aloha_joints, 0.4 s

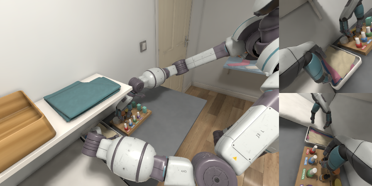R joints 80 15 -67 78 48 -56 13, 818 139 86, 3 3 -100, 72 69 5, 24, tips 21 36 153, 30 81 154, 6 81 154. L joints 66 39 -29 64 82 -59 -48, 885 376 95, 15 -14 -98, -71 67 -20, 74, tips 21 -10 153, 30 -105 155, 5 -105 154. Torso joints 483. Base. Camera 474 752 755, 27 -78 -57, -96 -27 -9
[1.148, 0.689, -0.509, 1.121, 1.432, -1.030, -0.836, 0.62, 0.021, -0.010, 0.153, 0.030, -0.105, 0.155, 0.005, -0.105, 0.154, 1.390, 0.267, -1.166, 1.360, 0.835, -0.977, 0.229, 0.21, 0.021, 0.036, 0.153, 0.030, 0.081, 0.154, 0.006, 0.081, 0.154, 0.483, 0.000, 0.000, 0.000]

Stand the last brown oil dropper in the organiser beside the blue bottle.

[1.147, 0.688, -0.509, 1.119, 1.432, -1.030, -0.837, 0.63, 0.021, -0.010, 0.153, 0.030, -0.105, 0.155, 0.005, -0.105, 0.154, 1.419, 0.274, -1.156, 1.392, 0.854, -1.020, 0.242, 0.22, 0.022, 0.036, 0.153, 0.030, 0.081, 0.154, 0.006, 0.081, 0.155, 0.484, 0.000, 0.000, 0.000]
